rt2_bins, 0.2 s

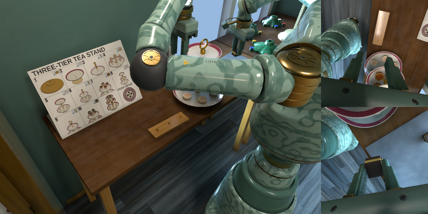R 359 -217 226, 0 -1 -100, 90 -44 0, 28. L 398 193 374, 0 0 -100, 97 -26 0, 41. Base. Camera 4 751 752, 48 -57 -67, -76 -65 0

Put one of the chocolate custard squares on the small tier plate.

0 138 142 159 130 128 141 192 128 128 128 128 128 128 160 128 128 128
